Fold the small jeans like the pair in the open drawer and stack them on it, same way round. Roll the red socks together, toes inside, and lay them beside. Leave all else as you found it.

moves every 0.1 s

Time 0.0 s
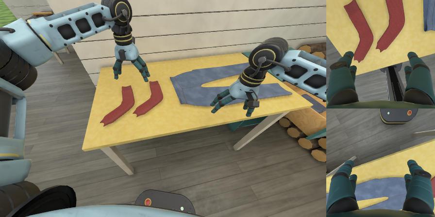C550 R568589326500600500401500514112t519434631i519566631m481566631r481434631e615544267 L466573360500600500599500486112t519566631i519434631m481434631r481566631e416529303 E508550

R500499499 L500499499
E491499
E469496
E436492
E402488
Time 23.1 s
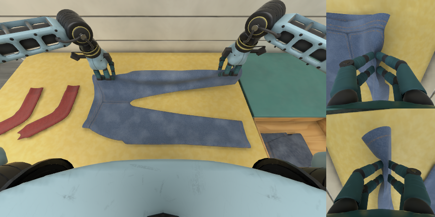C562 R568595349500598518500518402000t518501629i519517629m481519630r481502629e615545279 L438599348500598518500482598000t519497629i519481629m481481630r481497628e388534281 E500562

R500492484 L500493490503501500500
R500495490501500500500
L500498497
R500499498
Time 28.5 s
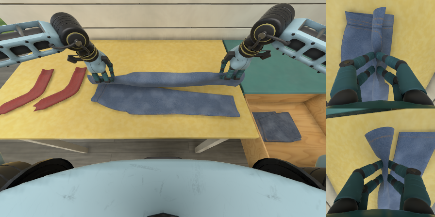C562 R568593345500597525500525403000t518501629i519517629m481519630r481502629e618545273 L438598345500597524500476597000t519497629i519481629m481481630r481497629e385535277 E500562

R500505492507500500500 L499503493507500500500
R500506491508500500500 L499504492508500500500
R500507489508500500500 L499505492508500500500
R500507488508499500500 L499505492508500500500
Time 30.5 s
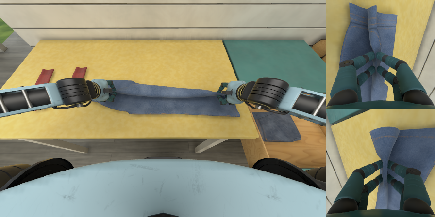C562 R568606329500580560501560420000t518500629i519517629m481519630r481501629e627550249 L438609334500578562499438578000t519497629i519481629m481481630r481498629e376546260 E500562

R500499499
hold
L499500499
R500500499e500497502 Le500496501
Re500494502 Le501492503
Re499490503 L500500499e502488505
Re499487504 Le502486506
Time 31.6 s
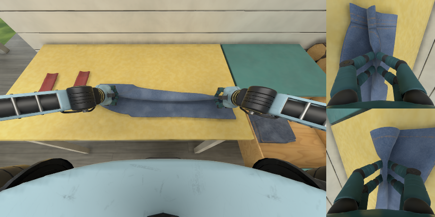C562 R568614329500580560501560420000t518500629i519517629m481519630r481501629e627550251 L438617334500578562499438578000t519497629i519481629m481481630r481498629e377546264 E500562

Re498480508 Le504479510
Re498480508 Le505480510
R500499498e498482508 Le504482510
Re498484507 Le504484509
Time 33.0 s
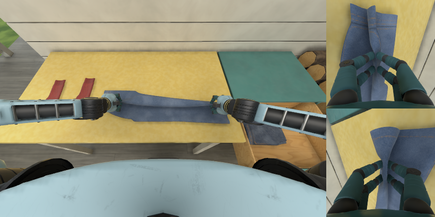C562 R568630329500580560501560420000t518500629i519517629m481519630r481501629e625555255 L438632334500578562499438578000t519497629i519481629m481481630r481498629e379551269 E500562

R500504496 L500502497
R500507493499500500500 L500505495498500500500
R500510491498500500500e499499503 L500507494e500505499
R500511490498500500500 L500508493497500500500e499507497
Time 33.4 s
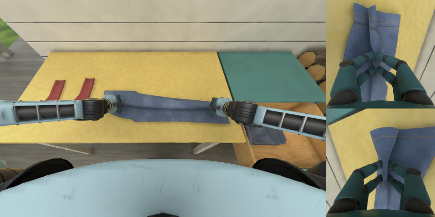C562 R568633327500581559500559419000t518500629i519517629m481519630r481501629e625556255 L438634332500579561499439579000t519497629i519481629m481481630r481498629e379552269 E500562

R500511490498500500500 L499508492497500500500e499508496
R500512489498500500500 L499508491497500500500e499507496
R501512490498500500500 L500507492497500500500e500506498
R501510491498501500500 L500506493497500500500
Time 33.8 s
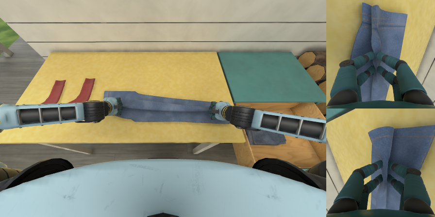C562 R568637324499582557500557418000t518500629i519517629m481519630r481501629e625556256 L438638330500581558499442581000t519497629i519481629m481481630r481498629e379555268 E500562

R501508493 L500505495
R500504495499500499500 L500503496
R500502497
hold
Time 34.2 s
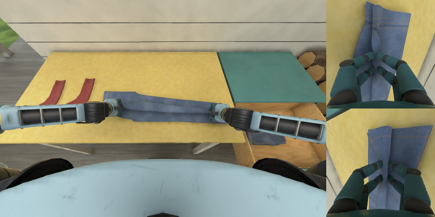C562 R568639322500583556500556417000t518500629i519517629m481519630r481501629e625557256 L438639329500582557499443582000t519497629i519481629m481481630r481498629e379555268 E500562

R500499499500500500500
R500499499
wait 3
R500498496499500500500 L499498498499500500500
R500497494498500500500 L499497497
R500496492498500500500 L500496496498500500500
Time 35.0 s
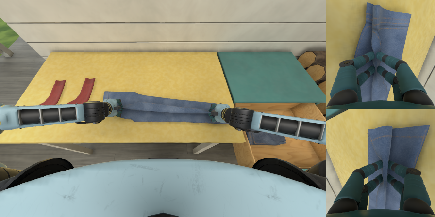C562 R568639322500583555500555417000t518500629i519517629m481519630r481501629e625557255 L438639329500583556499444583000t519497629i519481629m481481630r481498629e379555267 E500562

R500497492497500500500
R500498494 L500497498
hold
R500499498
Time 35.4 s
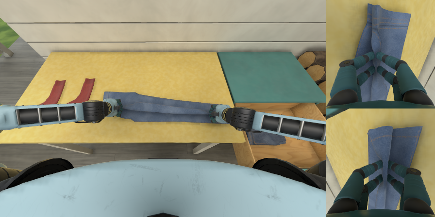C562 R568638320500585553500553415000t518500629i519517629m481519630r481502629e625556255 L438638328500583555499445583000t519497629i519481629m481481630r481498629e379555267 E500562

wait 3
Rt500520486i500467481m500465480r500530474 Lt500482486i500535480m500536480r500471475
Rt500501496i500483493m500481492r500509491 Lt500501497i500519493m500519492r500492492
Rt500478501i500505501m500503500r500480501 Lt500524502i500497500m500497500r500521501
Rt500474502i500514502m500512502r500469502 Lt500526503i500487502m500488502r500531503
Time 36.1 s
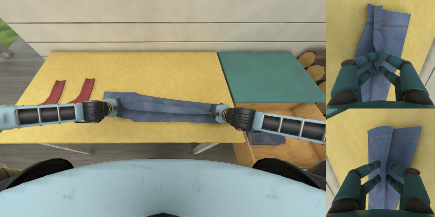C562 R568638320500585553500553415011t518488630i519516629m481517629r481492629e625556255 L438638328500583555499445583010t519511630i519484629m481482629r481507629e379555267 E500562

Rt500471502i500519503m500516502r500468501 Lt500530502i500482503m500485502r500533502
Rt500486501i500512502m500511502r500481501 Lt500516501i500488502m500489502r500519501
Rt500495500m500504500r500493500 Lt500506500i500496500m500496500r500507500
Rt500501500i500501500r500500501 L500500499
Rr500501500
hold
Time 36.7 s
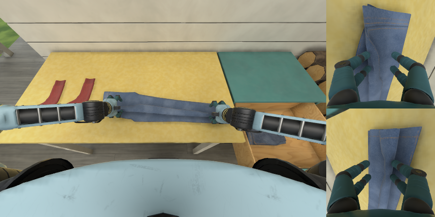C562 R568638320500585553500553415045t518470631i519531631m481530631r481470631e625556255 L438638328500583555499445583044t519531631i519470631m481470631r481531631e379555267 E500562

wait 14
L500499499499500500500
R500500498499500500500 L500500498
R500500497497500500500 L500500498497500500500
R500500497496500500500 L500500497496500500500
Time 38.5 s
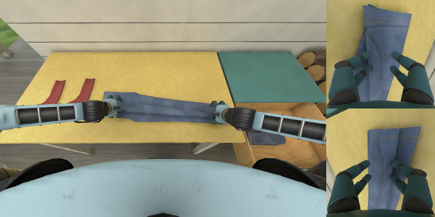C562 R568638319500585552500552415045t518470631i519531631m481530631r481470631e625556255 L438638328500584554499446584044t519531631i519470631m481470631r481531631e379555267 E500562

R500501496495500500500 L500500496495500500500
R500501495494500500500 L500501495494501500500
R500501493493500500500 L500501493493500500500
R500500492493500500500 L500501492492500500500
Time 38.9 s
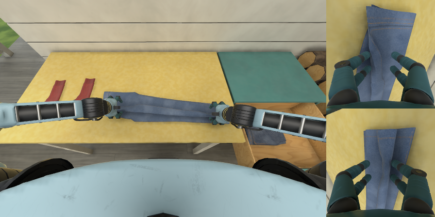C562 R568639318500589546500546411045t518470631i519531631m481530631r481470631e625556255 L438639326500588548500452588044t519530631i519470631m481470631r481531631e379554268 E500562

R500501491493500500500 L500501492492500500500
R500501490493500500500 L500501491492500500500
R500501490492500500500 L500501490492500500500
R500500490492500500500 L500501490492500500500
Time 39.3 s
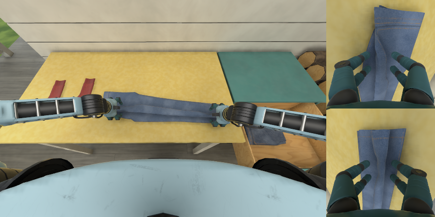C562 R568639315500592539500539408045t518470631i519531631m481530631r481470631e625555255 L438639323500592540500460592044t519530631i519470631m481470631r481531631e379553268 E500562

R500500489493500500500 L500501489492500500500
R500500489493500500500i500499500 L500500489493500500500
R500501488494500500500 L500500488494500500500
R500501487495500500500 L500500487494500500500
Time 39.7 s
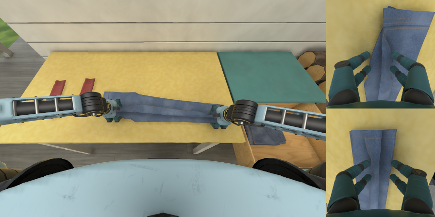C562 R568639312500595532500532405045t518470631i519530631m481530631r481470631e625555255 L438639320500594533500467594044t519530631i519470631m481470631r481531631e379553268 E500562

R500501485495500500500 L499501485495500500500
R500500484496500500500 L500501484495500500500
R500500483496500500500 L500501483495500500500
R500500483496500500500 L500500483496500500500
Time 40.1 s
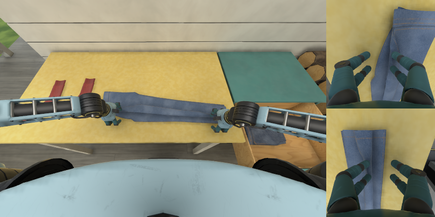C562 R568640307500596527500527404044t518470631i519530631m481530631r481470631e626555253 L438640315500596527500473596044t519530631i519470631m481470631r481531631e378553267 E500562

R500500485496500500500 L500500484496500500500
R500500487496500500500 L500500486497500500500
R500500489 L500500489497500500500
R500500491 L500500491
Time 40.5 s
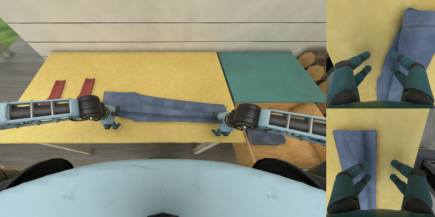C562 R568640302500598522500522402044t518470631i519530631m481530631r481470631e626554252 L438640310500597523500477597044t519530631i519470631m481470631r481531631e378553265 E500562

hold
R500500497
hold
hold
R498498501499500500500t500494500i500506500m500506500r500494500 L502498501499500500500t500506500i500494500m500494500r500506500
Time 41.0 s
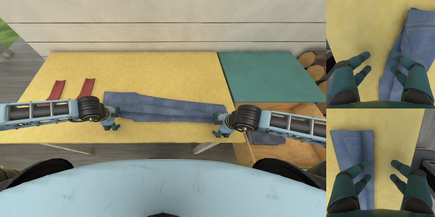C562 R568640301500598522500522402044t518470631i519530631m481530631r481470631e626554251 L438640309500598522500478598044t519530631i519470631m481470631r481531631e377553264 E500562

R496495502498500500500t500482500i500518500m500518500r500482500 L504495502t500518500i500482500m500482500r500517500e504495509
R494492505497500500500 L507492504497500500500e505493513
R492490507496500500500 L510490506496500500500r500512500e508494517
R489487509495500500500 L514488508495500500500
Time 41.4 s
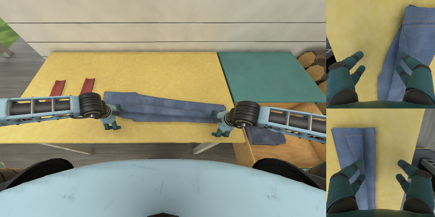C562 R567638302500598518500518402077t518453631i519546631m481546631r481454631e626554254 L440638310500598519500481598077t519547631i519454631m481454631r481546631e379551268 E500562

R485485511495500500500 L518486510495500500500
R483486511494500500500 L520486512494500500500
R482488513493500500500 L521488513493500500500
R481492513493500500500 L522491514493500500500
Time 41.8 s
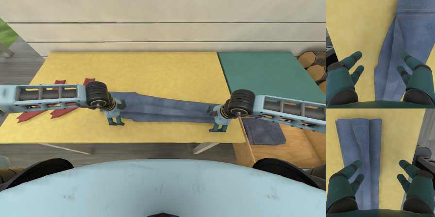C562 R561633306500599512500512401080t518452631i519548631m481548631r481452631e624555262 L446634314500599512499488599080t519548631i519452631m481452631r481548631e383550276 E500562

R479495514493500500500e486501534 L524495513494500500500
R477498514494500500500 L526498514494500500500
R475500514495500500500 L528500514495500500500
R473501515495500500500 L530501515495500500500
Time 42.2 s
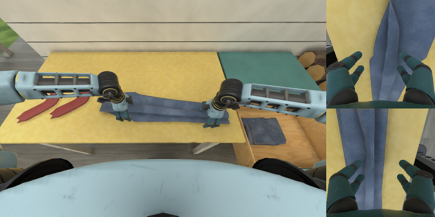C562 R554632310500600504500504400080t518452631i519548631m481548631r481452631e618556273 L455633319499600504499496600080t519548631i519452631m481452631r481548631e391549286 E500562

R472502515495500500500 L532501515495500499500
R473503515495500500500 L531502515495500499500
R475504513495500500500 L529503514495500499500
R479504511495500500500 L524504512495500500500
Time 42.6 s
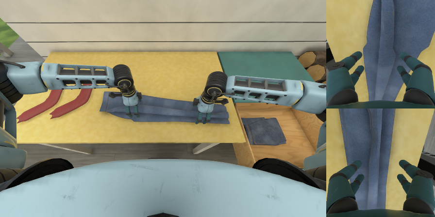C562 R545634315501600497500497400080t518452631i519548631m481548631r481452631e610559283 L465633324500600498499502600080t519548631i519452631m481452631r481548631e401551294 E500562

R483505509495500501500 L519505510495500500500
R490508507496500501500 L513507507496500500500
R495512504 L507510505
R498515502 L502515503499500499500e508505504
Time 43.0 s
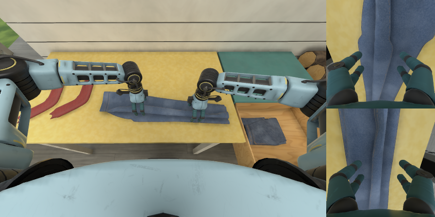C562 R541636318500600492500492400080t518452631i519548631m481548631r481452631e605561288 L470636327499600492499508600080t519548631i519452631m481452631r481548631e407553298 E500562

R499516500 L500517501
R500514500 L500516500
R500511500 L500512500
R500507499 L500507499
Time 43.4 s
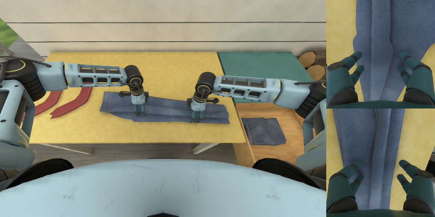C562 R541641319500600492500492400080t518452631i519548631m481548631r481452631e604563288 L471641327500600492499508600080t519548631i519452631m481452631r481548631e409555299 E500562

L499503499
L499501499
hold
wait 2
R500500498 L500500497
